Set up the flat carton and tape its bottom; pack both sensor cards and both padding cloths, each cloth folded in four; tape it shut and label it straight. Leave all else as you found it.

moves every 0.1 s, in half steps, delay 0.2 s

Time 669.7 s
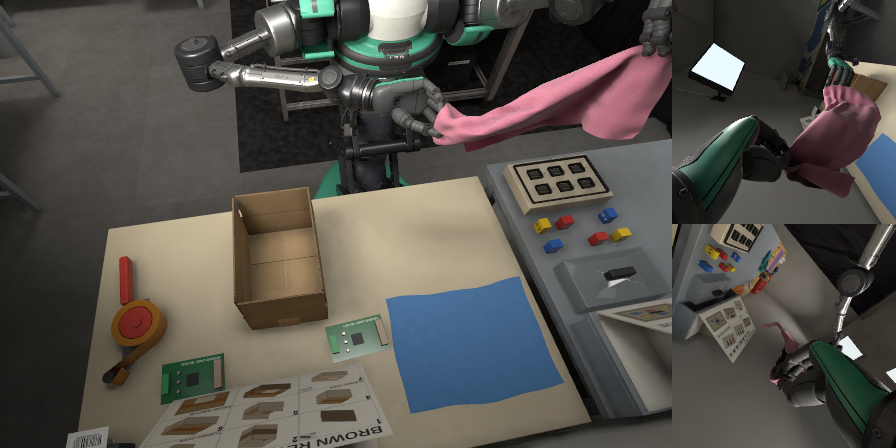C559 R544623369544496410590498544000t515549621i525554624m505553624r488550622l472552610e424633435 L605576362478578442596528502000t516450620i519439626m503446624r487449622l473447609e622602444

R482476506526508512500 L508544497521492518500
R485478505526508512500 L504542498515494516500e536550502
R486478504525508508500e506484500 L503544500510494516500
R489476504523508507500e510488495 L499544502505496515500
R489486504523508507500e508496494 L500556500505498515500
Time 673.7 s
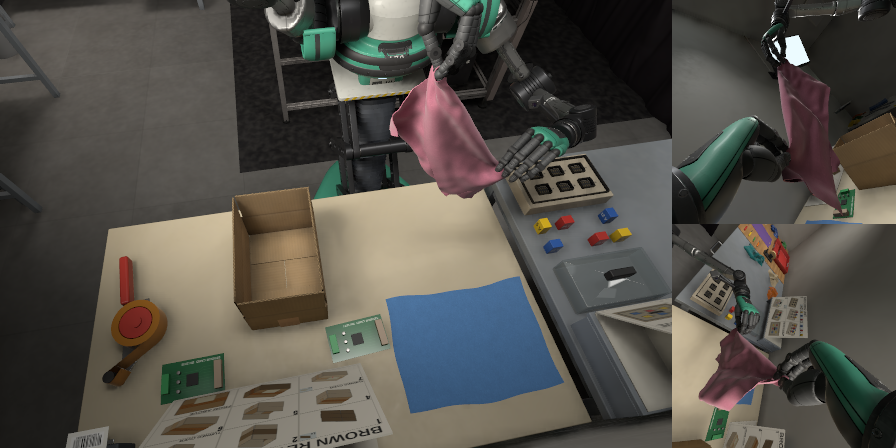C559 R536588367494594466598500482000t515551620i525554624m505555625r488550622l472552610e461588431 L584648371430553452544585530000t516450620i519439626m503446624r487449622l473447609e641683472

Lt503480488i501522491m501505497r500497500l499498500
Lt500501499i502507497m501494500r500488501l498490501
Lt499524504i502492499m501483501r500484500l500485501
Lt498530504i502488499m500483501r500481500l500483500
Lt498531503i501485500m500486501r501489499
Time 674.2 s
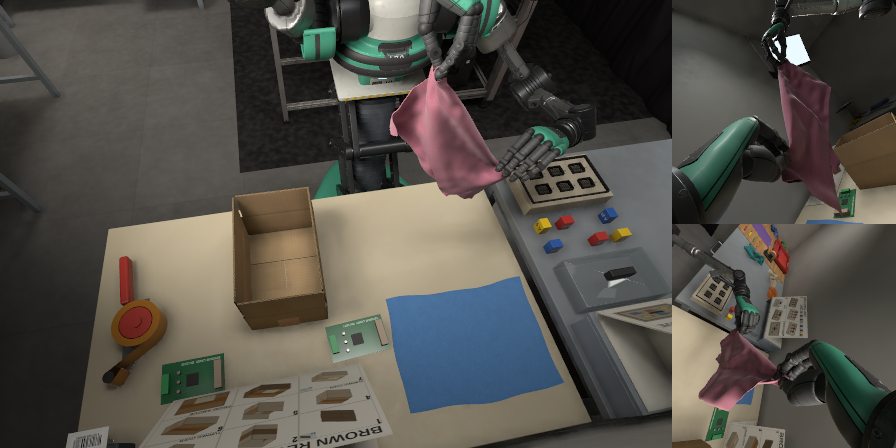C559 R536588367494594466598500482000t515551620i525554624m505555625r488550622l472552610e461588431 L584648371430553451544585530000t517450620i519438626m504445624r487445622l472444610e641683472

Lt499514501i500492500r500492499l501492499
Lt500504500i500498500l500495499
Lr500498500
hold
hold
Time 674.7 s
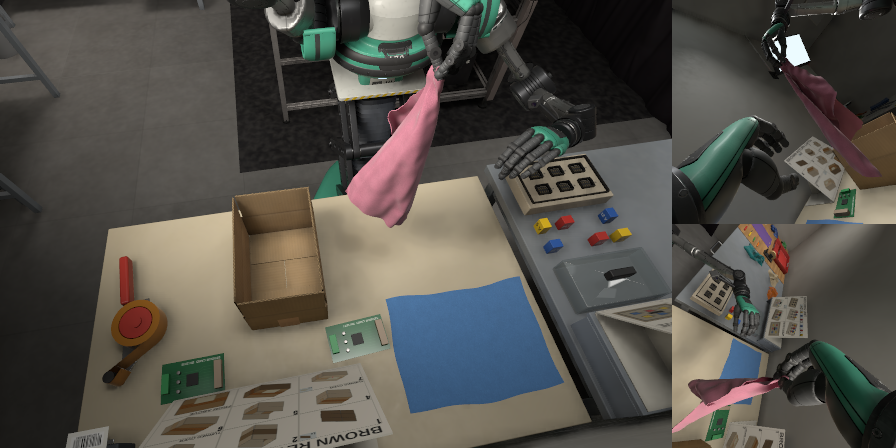C559 R536588367494594466598500482000t515551620i525554624m505555625r488550622l472552610e461588431 L584648371430553451544585530042t515482624i521425625m504426625r487426621l473425609e641683472

hold
hold
hold
hold
L501500498506502505500
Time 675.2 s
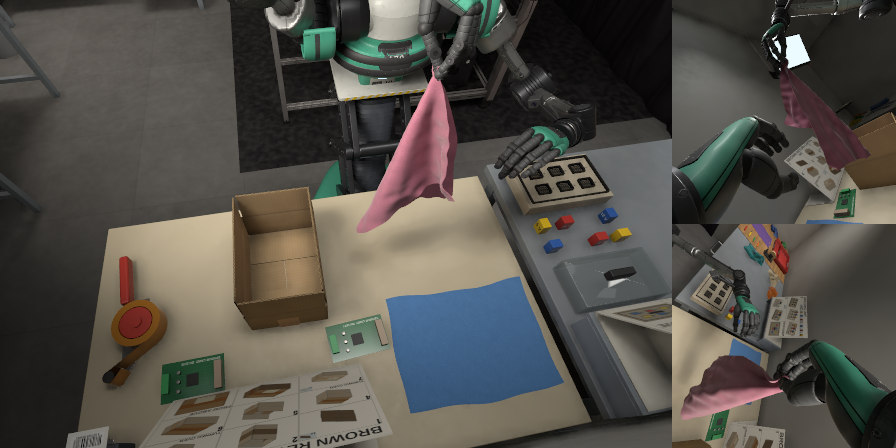C559 R536588367494594466598500482000t515551620i525554624m505555625r488550622l472552610e461588431 L584648371430553451544585530041t515481624i521426625m504426625r488425621l472423609e641683472

L503500497509504511500
L505500497515504516500t500499500i500501500m500501500
L507498495521504518500
L508498497524506521500e505494497
L507500495524506521500i500499500r500501500l500501500
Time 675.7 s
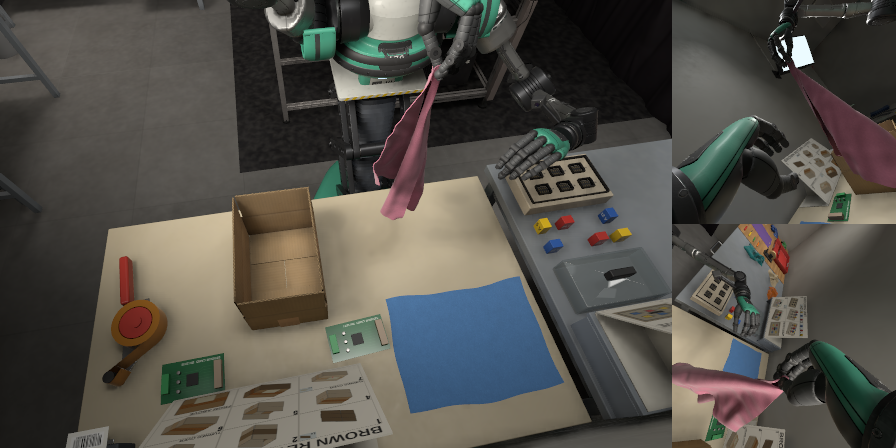C559 R536588367494594466598500482000t515551620i525554624m505555625r488550622l472552610e461588431 L584648371426551456539586535040t515481624i521426625m504426625r488425621l472423609e641683471

L507500495524504521500t500499500i500501500
L505498497523504520500
L505498497521506521500i500501500
L507500495521506521500i500499500r500501500l500501500
L507500495524506521500t500496500i500501500m500502500
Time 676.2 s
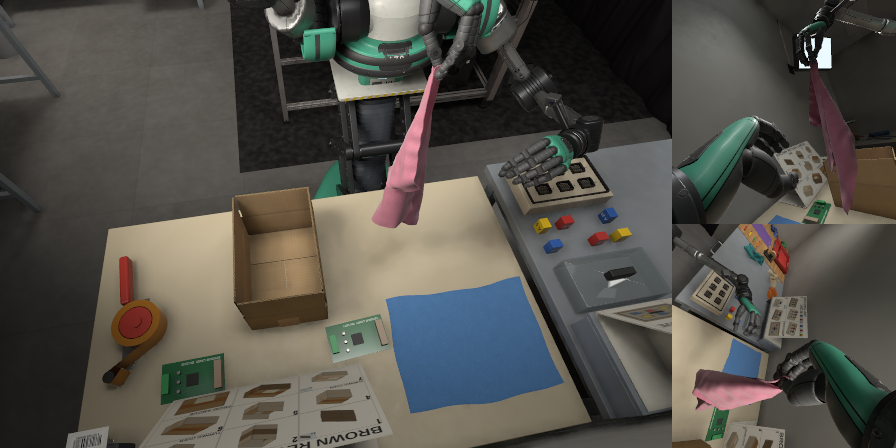C559 R536588367494594466598500482000t515551620i525554624m505555625r488550622l472552610e462588431 L586648370415544471525582551038t515480624i521427625m504427625r488426621l472424609e641682470

L507500495524506521500t500501500i500499500m500501500
L505500497524506521500t500496500i500502500m500502500
L505500497523504520500t500501500i500499500m500501500
L505500497523504520500i500501500m500501500
L505500497523506523500m500499500
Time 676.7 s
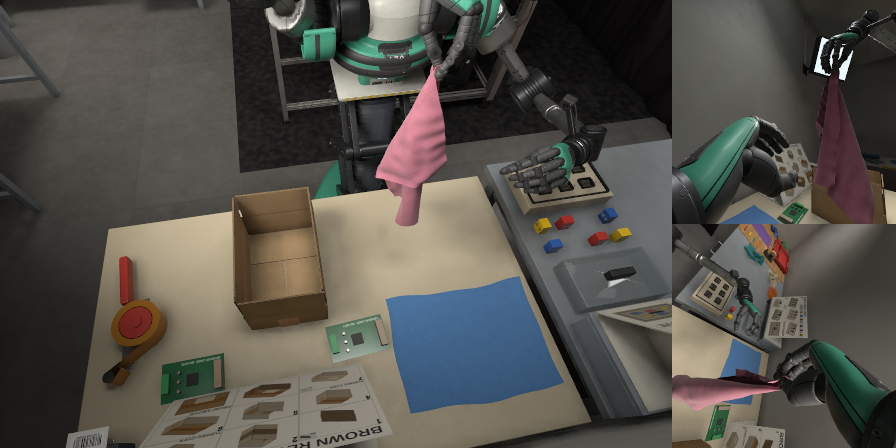C559 R536588367494594466598500482000t515551620i525554624m505555625r488550622l472552610e462588431 L587647370407532484514573567036t515478624i521427625m504428625r488427621l472425609e640683469

L505502497523506523500m500499500
L505502497523506520500t500499500i500501500m499500500r500501500l500501500e503498503
L505500497523506520500t500496500i500501500m500502500
L507500498523504520500t500499500m500501500
L504500498521504518500
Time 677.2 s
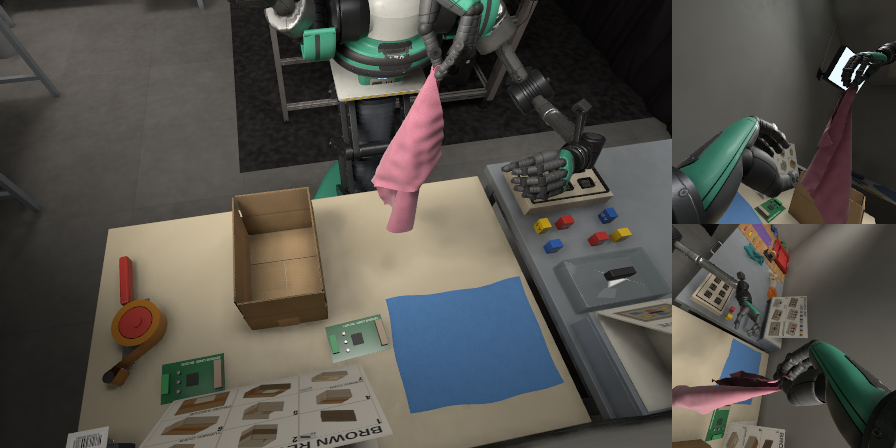C559 R536588367494594466598500482000t515551620i525554624m505555625r488550622l472552610e462588431 L588647369402517494506559580036t515478624i521428625m504428625r488427621l472425609e639683469

L504500498520504517500
L503500497515504513500t500501500
L501500498509502508500
hold
L502500501502500501500
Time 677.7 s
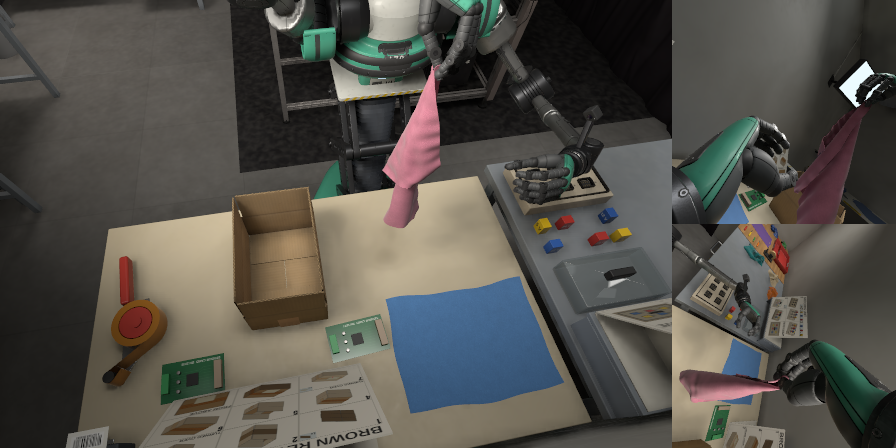C559 R536588367494594466598500482000t515551620i525554624m505555625r488550622l472552610e462588431 L590647368400502500501544590034t515477624i521429625m504429625r488428621l472426609e640683469

hold
hold
hold
hold
hold
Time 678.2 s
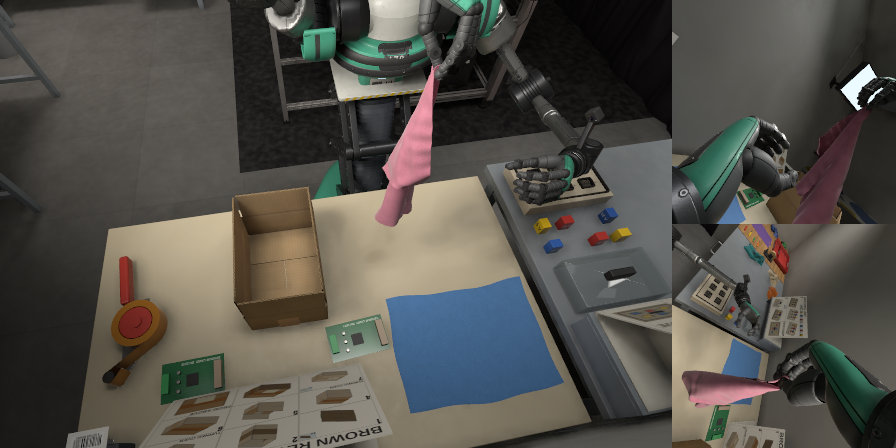C559 R536588367494594466598500482000t515551620i525554624m505555625r488550622l472552610e462588431 L590647368400500501501542591034t515478624i521429625m504429625r488428621l472426609e640684470

L499498502
hold
hold
hold
hold
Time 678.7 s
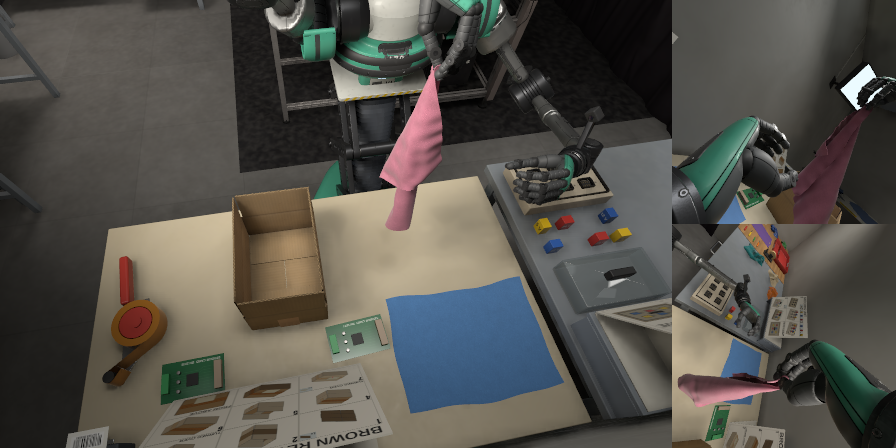C559 R536588367494594466598500482000t515551620i525554624m505555625r488550622l472552610e462588431 L590647369400500501501542591034t515478624i521429625m504429625r488428621l472426609e640684470

hold
hold
hold
hold
hold
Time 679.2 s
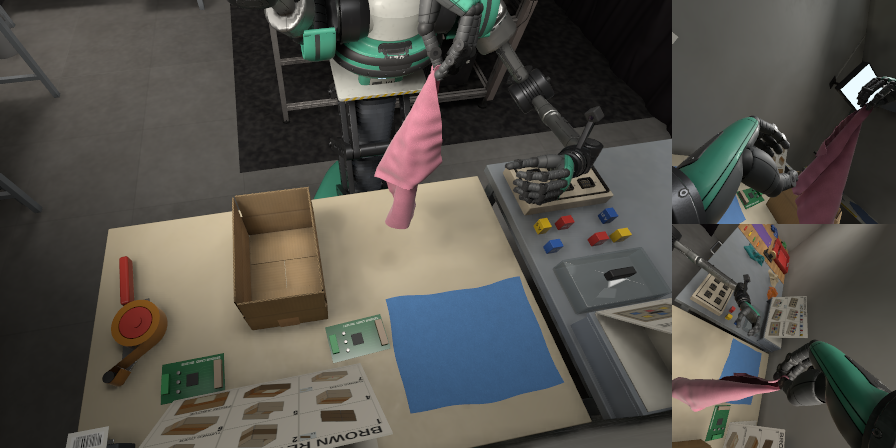C559 R536588367494594466598500482000t515551620i525554624m505555625r488550622l472552610e462588431 L590647369400500501501542591034t515478624i521429625m504429625r488428621l472426609e640684470

hold
hold
hold
hold
hold
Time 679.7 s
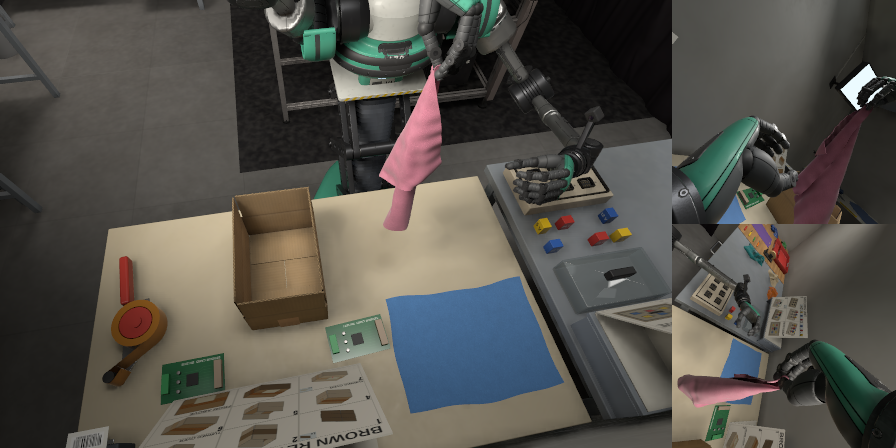C559 R536588367494594466598500482000t515551620i525554624m505555625r488550622l472552610e462588431 L590647369400500501501542591034t515478624i521429625m504429625r488428621l472426609e640684470

hold
hold
hold
hold
hold
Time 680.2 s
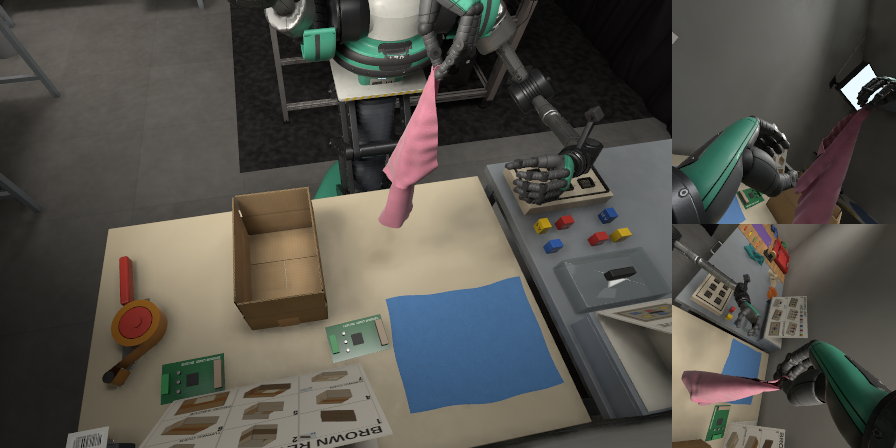C559 R536588367494594466598500482000t515551620i525554624m505555625r488550622l472552610e462588431 L590647369400500501501542591034t515478624i521429625m504429625r488428621l472426609e640684470

hold
hold
hold
hold
hold
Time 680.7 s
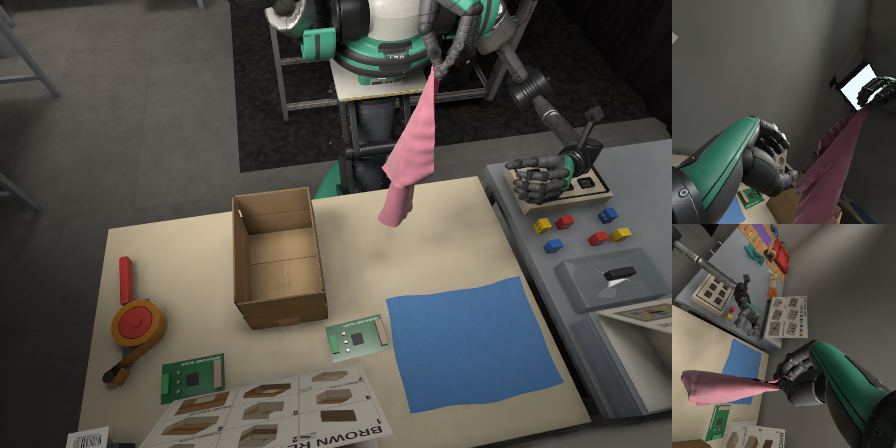C559 R536588367494594466598500482000t515551620i525554624m505555625r488550622l472552610e462588431 L590647369400500501501542591034t515478624i521429625m504429625r488428621l472426609e640684470

hold
hold
hold
hold
hold
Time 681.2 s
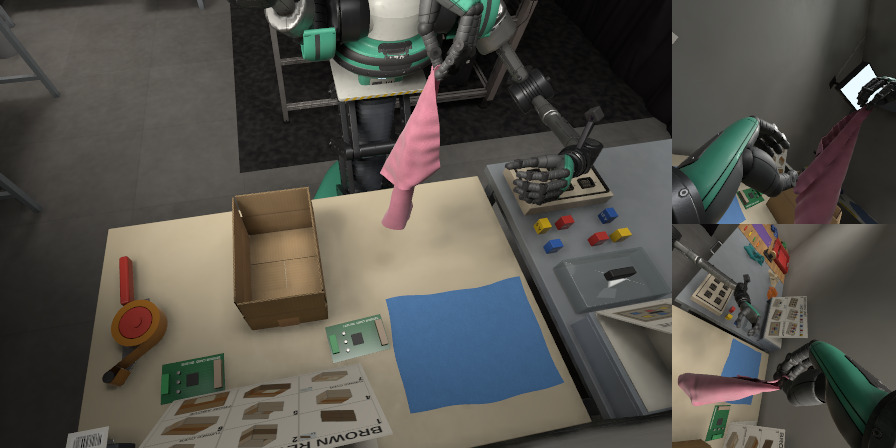C559 R536588367494594466598500482000t515551620i525554624m505555625r488550622l472552610e462588431 L590647369400500501501542591034t515478624i521429625m504429625r488428621l472426609e640684470

hold
hold
hold
hold
hold
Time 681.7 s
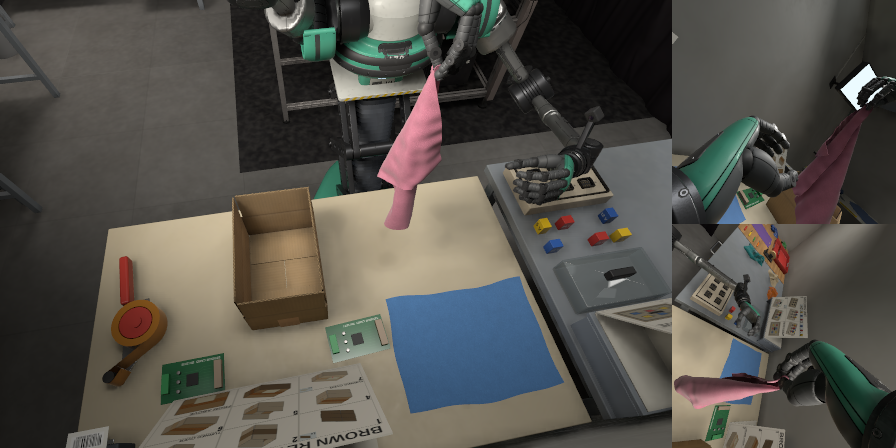C559 R536588367494594466598500482000t515551620i525554624m505555625r488550622l472552610e462588431 L590647369400500501501542591034t515478624i521429625m504429625r488428621l472426609e640684470

hold
hold
hold
hold
hold
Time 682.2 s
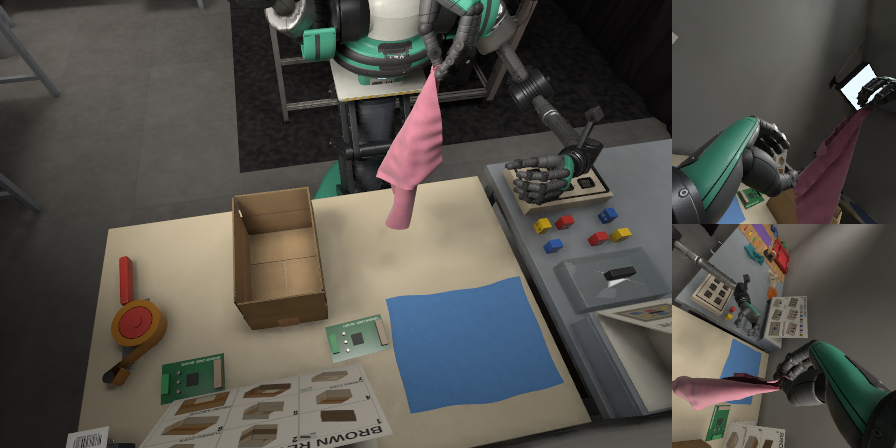C559 R536588367494594466598500482000t515551620i525554624m505555625r488550622l472552610e462588431 L590647369400500501501542591034t515478624i521429625m504429625r488428621l472426609e640684470

hold
hold
hold
hold
hold
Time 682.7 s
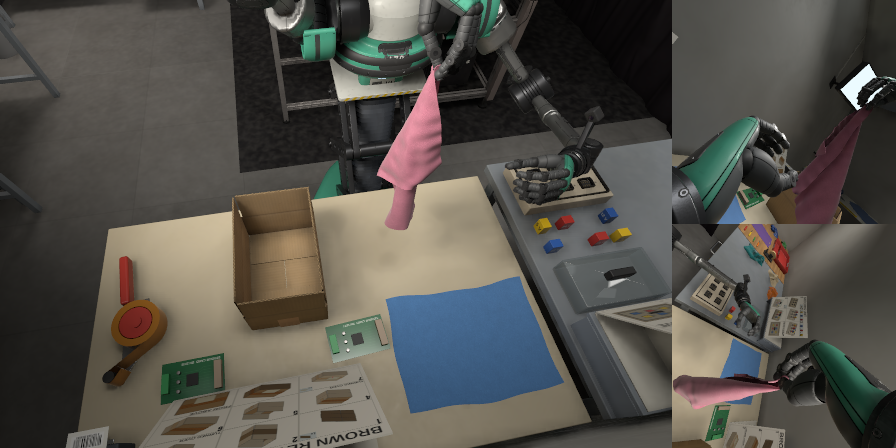C559 R536588367494594466598500482000t515551620i525554624m505555625r488550622l472552610e462588431 L590647369400500501501542591034t515478624i521429625m504429625r488428621l472426609e640684470

hold
hold
hold
hold
hold
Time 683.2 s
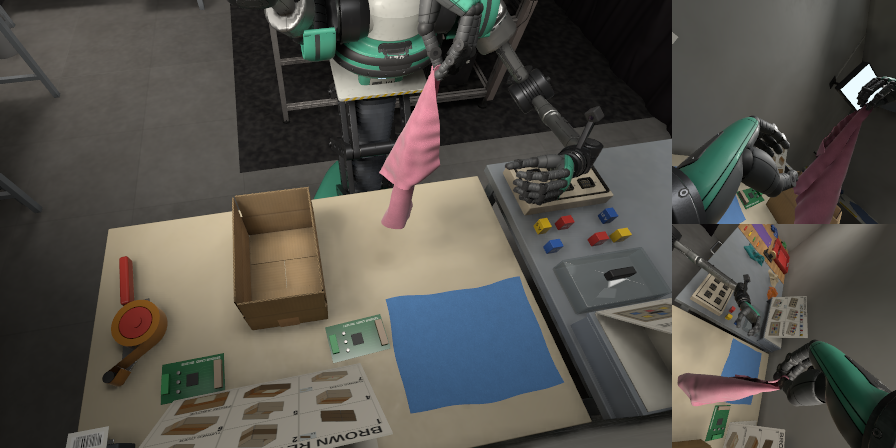C559 R536588367494594466598500482000t515551620i525554624m505555625r488550622l472552610e462588431 L590647369400500501501542591034t515478624i521429625m504429625r488428621l472426609e640684470

hold
hold
hold
hold
hold
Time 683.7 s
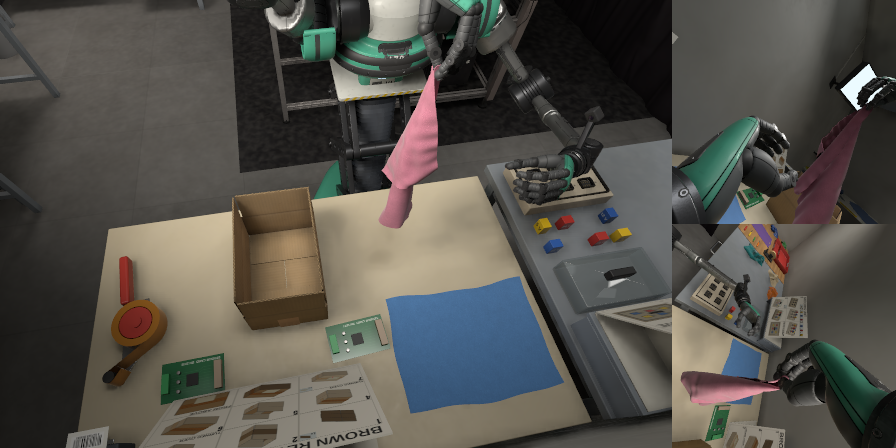C559 R536588367494594466598500482000t515551620i525554624m505555625r488550622l472552610e462588431 L590647369400500501501542591034t515478624i521429625m504429625r488428621l472426609e640684470

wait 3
L491496498502500501500r500501500l500501500
L482490493506500502500t500499500i500501500m500501500
L471484488510498504500t500496500l500501500
L465482485513498503500t500499500r500501500l500501500
L461482484513498503500t500497500i500501500m500501500l500501500
L461480484513498503500t500501500r500501500l500501500e509480487
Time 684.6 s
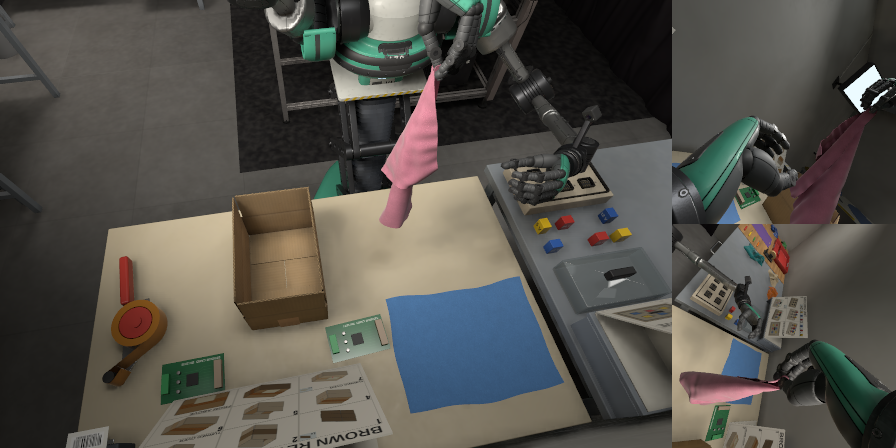C559 R536588367494594466598500482000t515551620i525554624m505555625r488550622l472552610e462588431 L585644367400498500499538593031t515476624i521430625m504430625r488429621l472427609e640683468

L461480484513496503500t500496500i500501500m500501500l500501500
L462480486514496502500t500501500i500501500r500501500l500501500
L461480487514496502500t500496499i500501500m500501500l500501500
L462480486513498503500t500501500r500501500l500501500
L461480484513498503500l500501500
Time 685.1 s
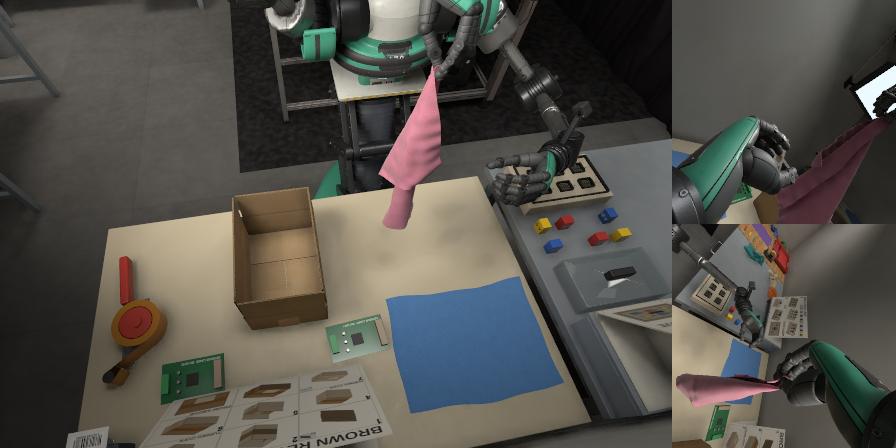C559 R536588367494594466598500482000t515551620i525554624m505555625r488550622l472552610e462588431 L575639363400496498497526597028t515474624i521431625m504431625r488430621l472428609e641678465

L461480484515498505500i500501500m500501500r500501500l500501500
L462480486513496503500t500497500l500501500
L462480486513496503500t500499500m500501500r500501500l500501500
L462480486513496503500t500497500i500501500m500501500l500501500
L462480486513498503500t501493498i500504499m500503499r500501500l500501500
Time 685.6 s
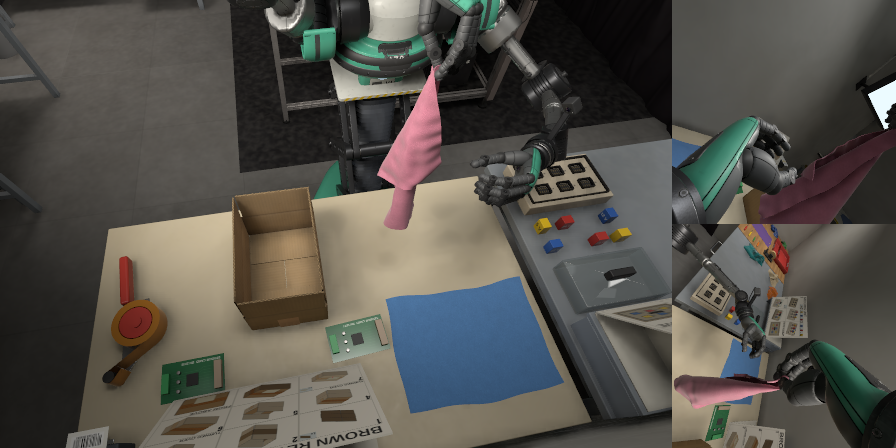C559 R536588367494594466598500482000t515551620i525554624m505555625r488550622l472552610e462588431 L565634359400493495494514599026t515473624i521432625m504432625r488432621l472429609e642672459

L466482487513498503500t500499500i500499500m500501500
L469484489511498502500t500503500i500500501e506452481
L478488492508498499500t499505501i500499501e506458487
L484490494506498500500e504470490
Le502486494
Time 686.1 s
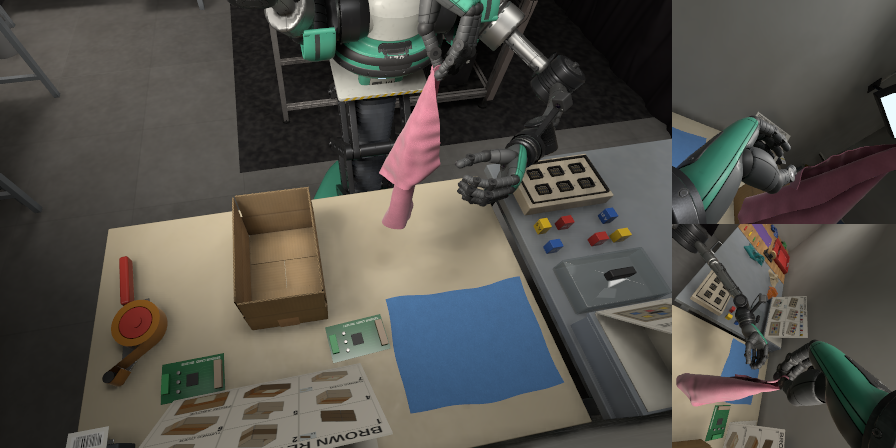C559 R536588367494594466598500482000t515551620i525554624m505555625r488550622l472552610e462588431 L556630355401491493492502600023t515471624i521433625m504434625r488433621l473430609e643662453

hold
L500500500
hold
hold
hold
hold
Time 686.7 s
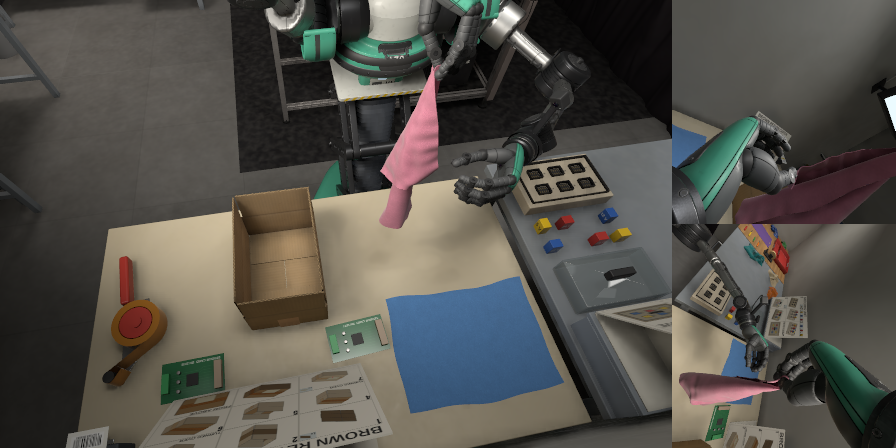C559 R536588367494594466598500482000t515551620i525554624m505555625r488550622l472552610e462588431 L554629354401491492492501600025t515473624i521433626m504434625r488433621l473430609e643658452

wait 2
L494496500
L490494499
L486494498
L481494497502500501500
L479494497
L480494499
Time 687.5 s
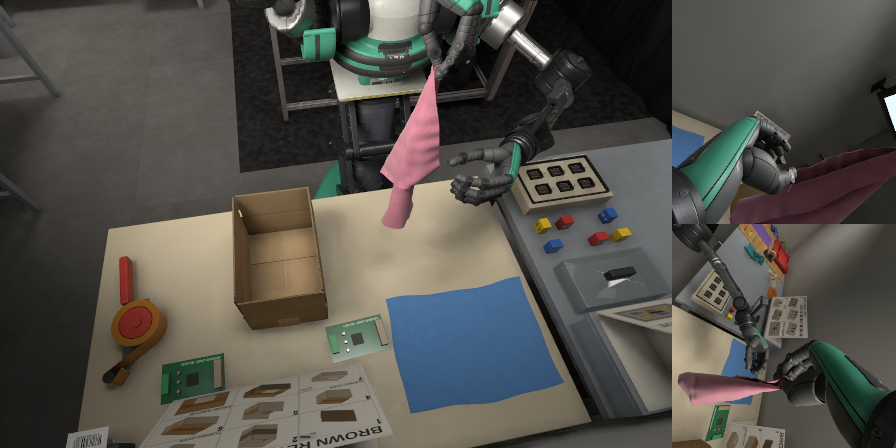C559 R536588367494594466598500482000t515551620i525554624m505555625r488550622l472552610e462588431 L552629354401491492492500600025t515473624i521433626m504434625r488433621l473430609e643657451

L481496497
L480496496
L479500497
L479500497
L479502497
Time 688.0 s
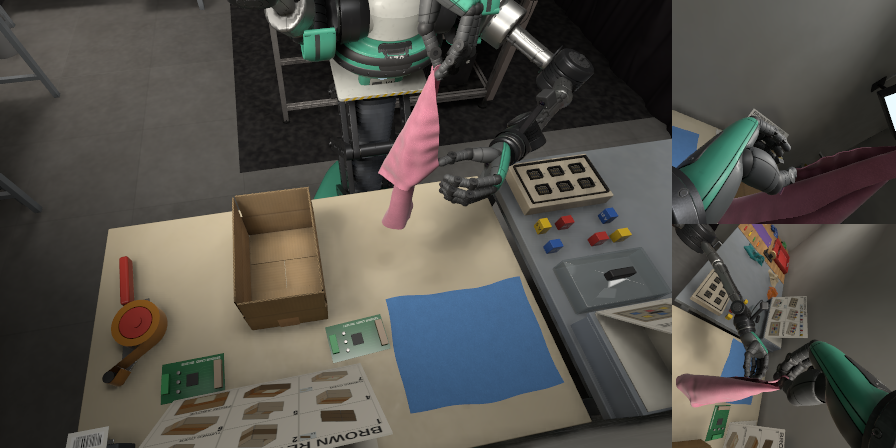C559 R536588367494594466598500482000t515551620i525554624m505555625r488550622l472552610e462588431 L547627353401491492492500600025t515473624i521433626m504434625r488433621l473430609e641653448

L481502497t500499500i500501500r500501500l500501500
L486506498
L490510499
L494510500
L496510502
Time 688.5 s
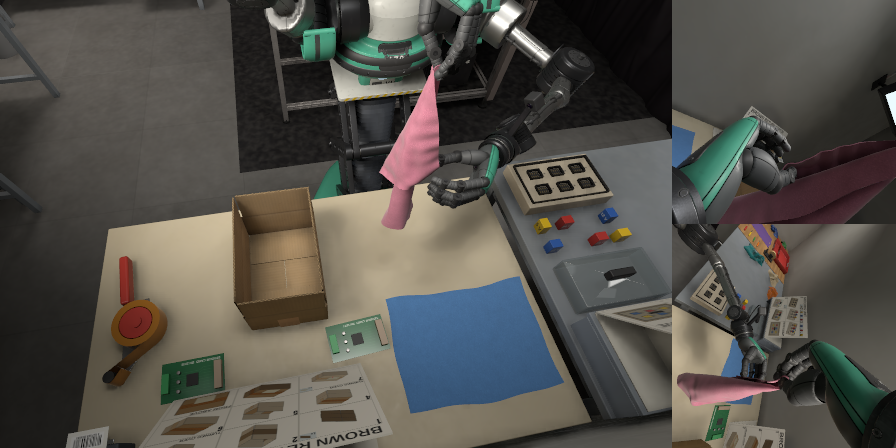C559 R536588367494594466598500482000t515551620i525554624m505555625r488550622l472552610e462588431 L542629353401491492492500600024t515472624i521434626m504434625r488433621l473431609e639651446

hold
hold
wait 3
Lt500497500i500504500m500503500r500502500l500503500
Lt500495499i500503499m500501500r500506500l500506500
Lt502483495i500510497m500505498r500506500l500506500
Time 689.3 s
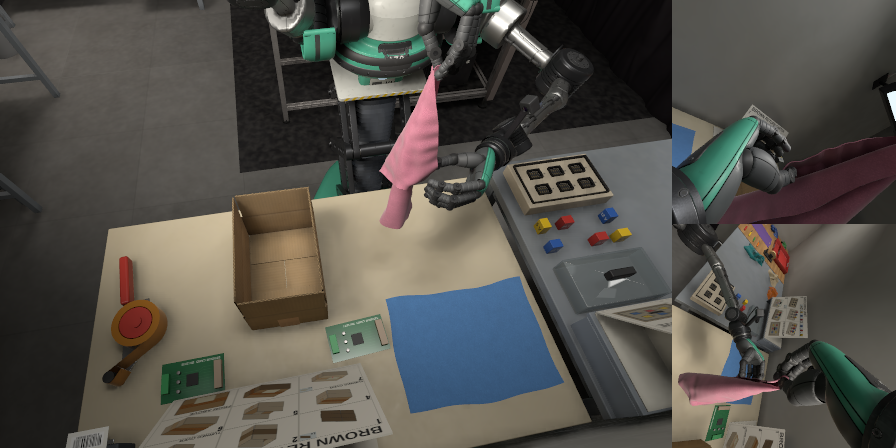C559 R536588367494594466598500482000t515551620i525554624m505555625r488550622l472552610e462588431 L541630353401491492492500600023t515472624i521434626m504434625r488434621l473431609e639651445

Lt500499500i500502500m500501500r500503500l500503500
Lt501490497i500506499m500504499r500503500l500503500
Lt499507503i500497502m500500501r500498500l500498500
Lt500497500i500502500m500501500r500503500l500503500
Lt501487495i500508497m500505499r500504500l500504500
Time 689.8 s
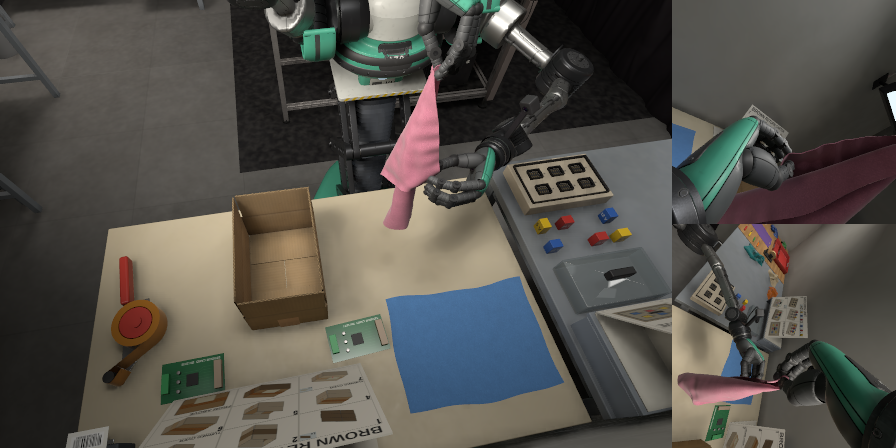C559 R536588367494594466598500482000t515551620i525554624m505555625r488550622l472552610e462588431 L541630353401491492492500600006t516461622i521442624m504438624r488440621l473438609e639651445

Lt500501501i500501500m500504500r500502500l500502500
Lt500494498i500504499m500502499r500503500l500503500
Lt502484494i499509497m500503499
Lt502479491i499512496m500504498r500503500l500503500
Lt503477489i499513495m500505498l500502500
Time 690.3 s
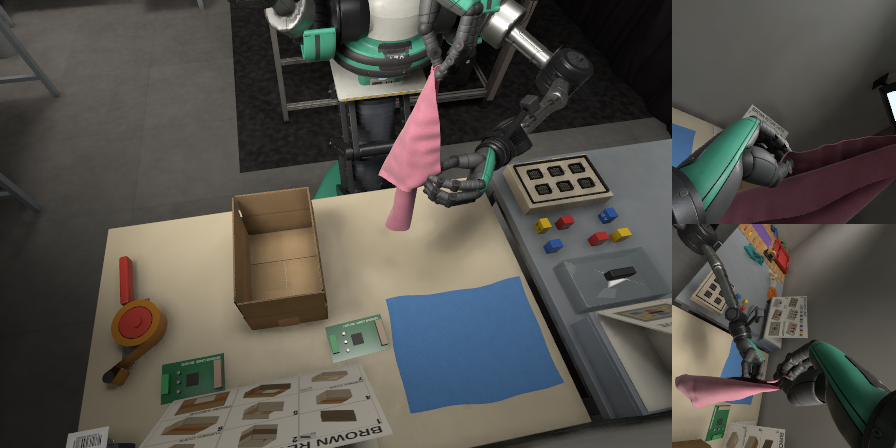C559 R536588367494594466598500482000t515551620i525554624m505555625r488550622l472552610e462588431 L541630353401491492492500600001t516459622i521445624m504442624r488443621l473441609e639651446

Lt504471484i499519492m501508497r500502500l500502500
Lt505470483i500520491r500502500l500502500
Lm501508497
Lt506470483i504521491m500508497
Lr500501500l500501500
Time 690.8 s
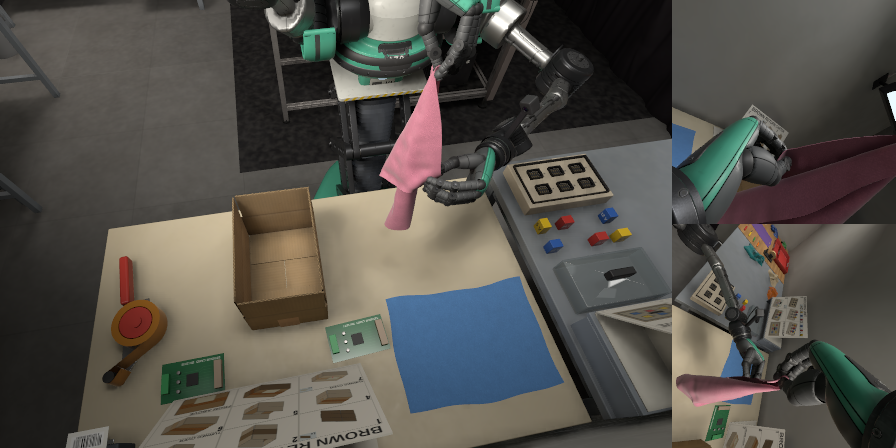C559 R536588367494594466598500482000t515551620i525554624m505555625r488550622l472552610e462588431 L541630353401491492492500600000t514456622i516443625m504444624r488447621l473445609e639651445

Lt506470482m500508496
Li503523490m501509496r500501500l500501500
Lt505470482r500501500l500501500
hold
Lt504469482
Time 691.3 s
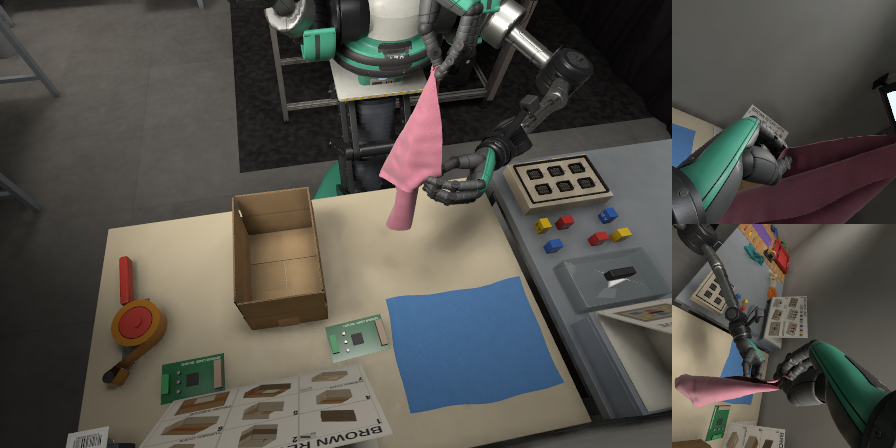C559 R536588367494594466598500482000t515551620i525554624m505555625r488550622l472552610e462588431 L541630353401491492492500600000t516455622i518443625m504445624r488448621l473446609e639651445

Lr500501500
hold
Ll500501500
hold
hold
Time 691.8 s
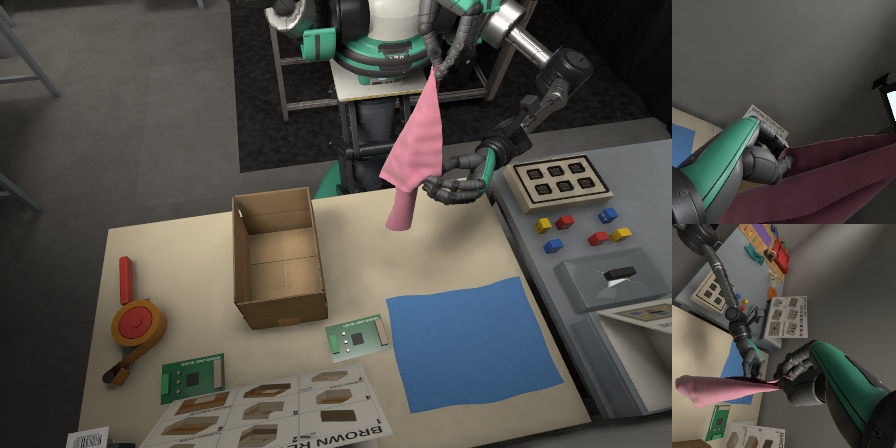C559 R536588367494594466598500482000t515551620i525554624m505555625r488550622l472552610e462588431 L541630353401491492492500600000t517455622i520443625m505445624r488449621l473447609e639651445

hold
hold
hold
L500498500498502499500
R499500504501500498500 L503498500497504495500
R499502507e493496505 L507498501492506491500
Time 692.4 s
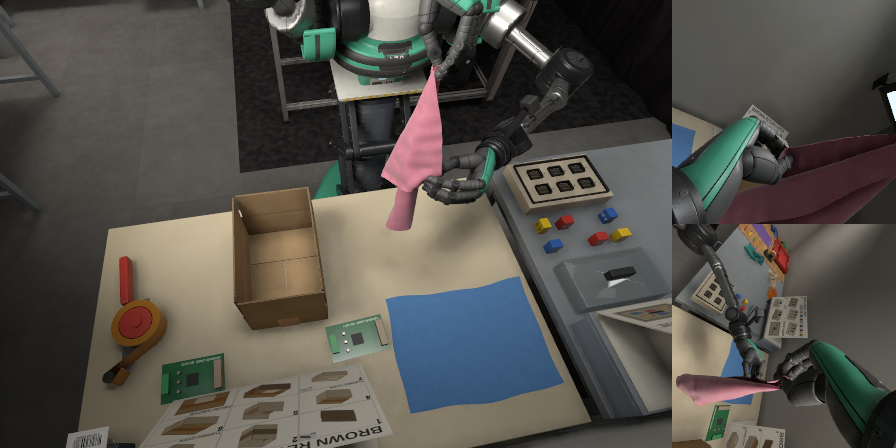C559 R536588367494594466598500482000t515551620i525554624m505555625r488550622l472552610e462588431 L541630353401491492492500600000t517455622i520443625m505445624r488449621l473447609e639651445

R499506513503498500500e490496505 L511494502489510485500
R501508517504498498500e489500504 L514494502487514481500
R500510518506498500500 L514492502486516480500
R500512518506498500500 L513494503483516480500
R501510520 L513492503483516480500i500524489
